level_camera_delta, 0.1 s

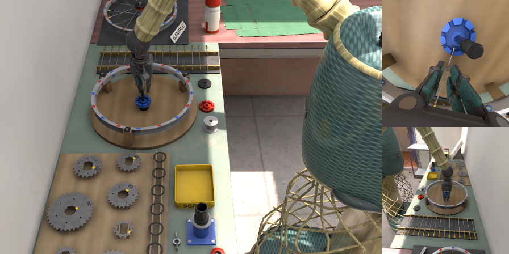R -182 1063 1262, 0 99 16, -100 0 -1, 17. Base. Camera 1130, 0 72 70, 100 0 0

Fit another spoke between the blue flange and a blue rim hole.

R503481502500500500500
